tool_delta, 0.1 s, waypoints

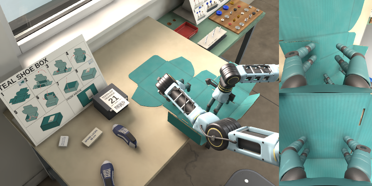R 366 1062 752, 0 100 0, 69 0 73, 91, tips 18 -54 131, 19 53 131, -19 53 131, -19 -53 131. L 200 1042 807, 39 82 42, 56 -57 59, 51, tips 18 34 131, 19 -33 131, -19 -32 131, -19 34 131. Base. Camera 1866, 1 79 61, 100 -1 0

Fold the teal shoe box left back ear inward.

R500500500500502500502t500500500i500502500m500502500r500498500 L500499502499500499502t500501500i500499500m500497501r500500500 B500500500
